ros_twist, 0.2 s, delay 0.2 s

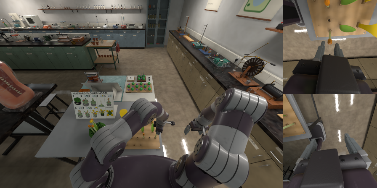R 315 -376 229, 0 0 -100, 0 -100 0, 94. L 360 -139 157, 0 0 -100, 97 -25 0, 33. Base. Camera 24 -3 907, 71 0 -70, 0 -100 0

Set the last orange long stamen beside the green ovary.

right_twist: {linear: {x: 0.000, y: 0.000, z: 0.000}, angular: {x: 0.00, y: 0.00, z: 0.00}}
right_gripper: {position: 0.094}
left_twist: {linear: {x: 0.001, y: 0.001, z: -0.042}, angular: {x: 0.00, y: 0.00, z: 0.00}}
left_gripper: {position: 0.033}
cmd_vel: {linear: {x: 0.000, y: 0.000}, angular: {z: 0.00}}
